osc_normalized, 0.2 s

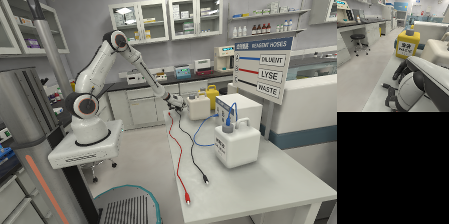R 590 451 24, 2 49 -87, 100 -7 -2, 14, tips 24 42 155, 25 91 156, 9 62 105, -14 57 94, -30 56 85. Base. Camera 370 -725 495, 11 92 -38, 98 -17 -11

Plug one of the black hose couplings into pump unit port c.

[-0.002, 0.027, -0.017, 0.006, -0.005, 0.001, 0.81, 0.000, 0.000, 0.000, 0.000, 0.000, 0.000, 0.000, 0.000, 0.000, 0.000, 0.000, 0.000, 0.000, 0.000, 0.000, 0.000, 0.000, 0.000]
